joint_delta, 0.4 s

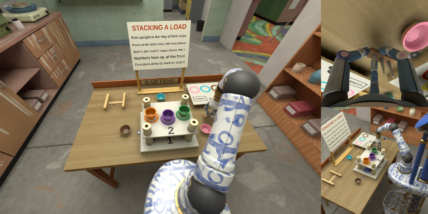R joints 28 43 -2 89 1 47 -130, 514 -257 56, 0 -1 -100, -17 99 -1, 27, tips 0 -21 145, 18 10 146, -19 11 146. Torso joints 591. Base. Head -6 49. Camera 18 143 738, 66 -7 -75, -10 -99 0

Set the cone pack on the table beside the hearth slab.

R468527504519500455536485t500510495i486493493m513493494 B500500500
